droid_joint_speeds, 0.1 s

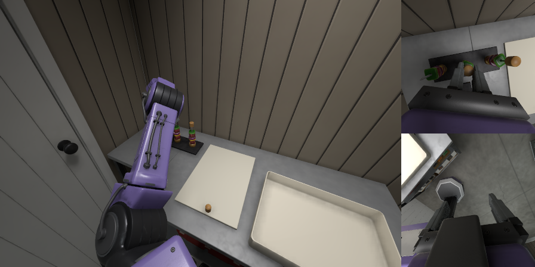R joints 170 74 46 105 42 164 135, 374 -403 356, 0 0 -100, 0 -100 0, 94. L joints 133 36 -64 58 75 -78 127, 411 763 176, 37 5 -93, 15 -99 0, 23. Torso joints 748. Base. Head 55 36. Camera 100 71 619, 46 66 -59, 82 -58 0

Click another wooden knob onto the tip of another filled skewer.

[-0.09, -0.03, 0.08, -0.01, 0.05, -0.04, 0.06, 0.00, -0.11, 0.12, 0.08, -0.20, -0.01, -0.02, 0.08, 0.86, -0.001, 0.000, 0.000, 0.00, 0.00, 0.00]
